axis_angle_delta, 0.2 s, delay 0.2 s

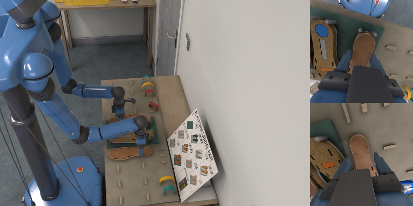R 510 -161 57, 0 0 -100, -5 -100 0, 74. L 407 59 74, 0 0 -100, -7 100 0, 59. Base. Camera 378 -1263 1526, 13 70 -70, 99 -14 4

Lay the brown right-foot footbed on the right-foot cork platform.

right position: 0.0 0.0 -2.3
left position: 0.1 0.0 -1.0; rotation: -0.29 -0.95 0.10 0.2; gripper: 4.9
base: 0.0 0.0 0.0
